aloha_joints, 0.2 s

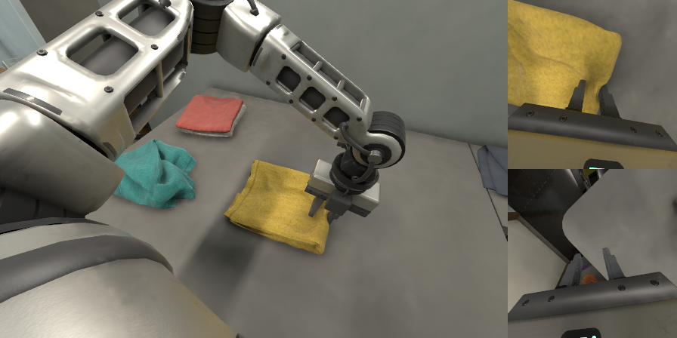R joints 102 66 -78 136 -70 102 -93, 288 -222 953, 0 1 -100, 24 97 1, 38. L joints 107 17 -120 105 -79 70 92, 384 71 798, -2 14 -99, 19 -97 -14, 25. Torso joints 306. Base. Head 36 46. Camera 105 47 1181, 57 41 -72, 58 -81 0
[1.872, 0.296, -2.101, 1.838, -1.384, 1.223, 1.610, 0.23, 1.780, 1.145, -1.357, 2.366, -1.216, 1.778, -1.625, 0.35, 0.306, 0.000, 0.000, 0.000, 0.620, 0.798]

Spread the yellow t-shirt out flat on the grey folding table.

[1.865, 0.305, -2.104, 1.838, -1.383, 1.219, 1.600, 0.19, 1.780, 1.144, -1.358, 2.364, -1.216, 1.779, -1.625, 0.35, 0.306, 0.000, 0.000, 0.000, 0.619, 0.798]
